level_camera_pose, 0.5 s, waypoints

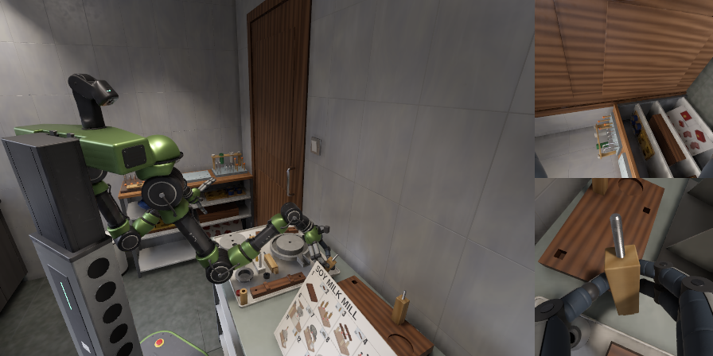R 223 654 783, 40 72 -57, -63 -24 -74, 23, tips 0 -20 144, 12 20 146, -12 20 146. L -333 618 1323, 68 33 66, -26 94 -20, 126, tips 0 103 127, 12 -102 129, -12 -102 129. Base. Camera 805, 0 36 93, 100 1 0
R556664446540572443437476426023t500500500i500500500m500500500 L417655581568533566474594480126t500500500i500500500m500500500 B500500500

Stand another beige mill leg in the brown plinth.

R576665403544544421413496450008t500532483i500473488m500472487
